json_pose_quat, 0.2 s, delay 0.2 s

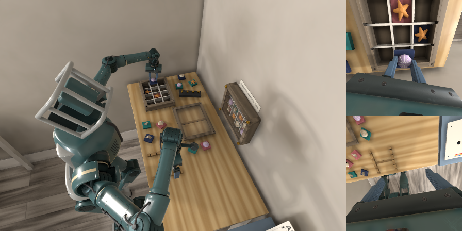R 358 -213 321, 0 0 -100, 0 -100 0, 110. L 441 584 87, -10 0 -100, -96 26 9, 35. Base. Camera 242 -619 1180, 17 60 -78, 96 -28 0
{"right": {"position": [0.358, -0.213, 0.321], "rotation": [0.000, -1.000, 0.000, 0.000], "gripper": 0.110}, "left": {"position": [0.441, 0.584, 0.087], "rotation": [0.039, 0.607, -0.793, -0.028], "gripper": 0.035}, "base": [0.000, 0.000, 0.000]}

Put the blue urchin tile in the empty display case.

{"left": {"position": [0.442, 0.585, 0.070], "gripper": 0.026}}
